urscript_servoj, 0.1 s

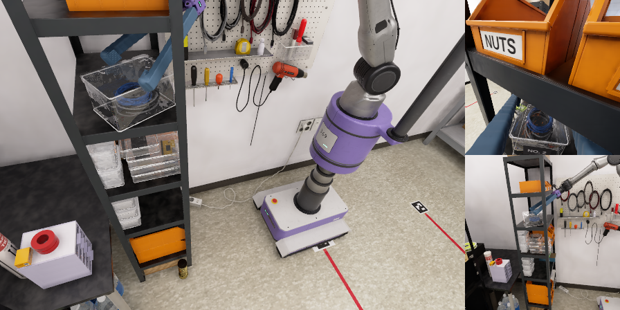R joints 16 28 94 -100 -38 76, 1013 -25 737, 76 41 -50, 47 -88 1, 157. Torso joints 239. Camera 1006 697 1119, -31 -62 -72, -93 35 10
servoj([0.2792, 0.4844, 1.6337, -1.7416, -0.6563, 1.3276])
rq_move(44)
set_torso([0.239])

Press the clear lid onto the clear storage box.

servoj([0.2793, 0.4841, 1.6376, -1.7409, -0.6557, 1.3251])
rq_move(56)
